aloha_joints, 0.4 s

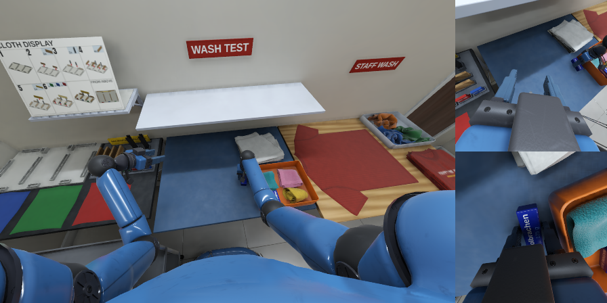R joints -7 22 63 0 -85 17, 557 -159 804, -1 0 -100, -18 -98 0, 47. L joints 26 12 115 45 -97 -46, 565 278 1095, 61 -48 -62, -62 -79 0, 58. Torso joints 752. Base. Head -6 52. Camera 105 -8 1671, 61 -7 -79, -11 -99 0
[0.456, 0.216, 2.013, 0.788, -1.685, -0.798, 0.62, -0.116, 0.379, 1.101, 0.004, -1.485, 0.294, 0.50, 0.752, 0.000, 0.000, 0.000, -0.106, 0.906]

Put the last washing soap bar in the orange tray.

[0.456, 0.216, 2.013, 0.789, -1.685, -0.798, 0.62, -0.116, 0.380, 1.089, 0.004, -1.472, 0.295, 0.47, 0.752, 0.000, 0.000, 0.000, -0.105, 0.908]
